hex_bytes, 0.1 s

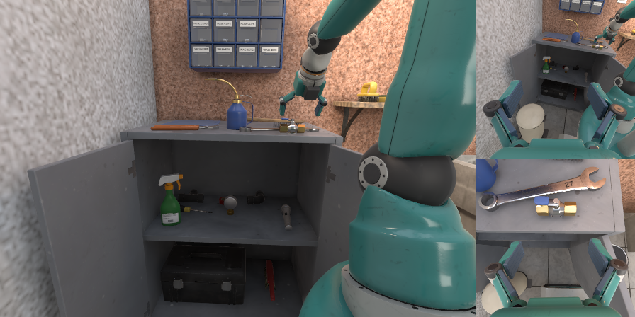R 188 43 713, -1 76 65, 100 0 1, 96. L -64 -37 41, -16 11 98, 98 -6 16, 96. Camera 1018, 0 26 97, 100 -2 0

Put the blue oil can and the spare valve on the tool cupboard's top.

done
